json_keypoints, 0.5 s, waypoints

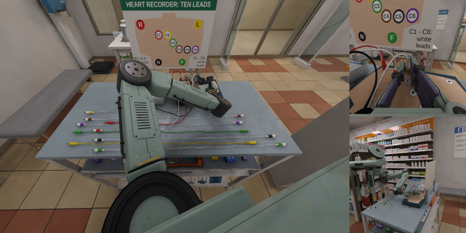R 735 -359 970, 99 -8 -6, -8 -100 2, 11. Base. Camera 228 -27 1344, 60 -23 -76, -36 -93 0
{"arm": {"points": [615.8, -348.9, 976.5, 736.5, -343.9, 969.5, 733.9, -374.4, 970.2]}, "base": [0.0, 0.0, 0.000]}

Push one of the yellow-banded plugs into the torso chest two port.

{"arm": {"points": [616.1, -348.3, 979.2, 735.2, -349.0, 961.2, 733.4, -368.9, 961.7]}, "base": [-0.1, -0.1, 0.000]}
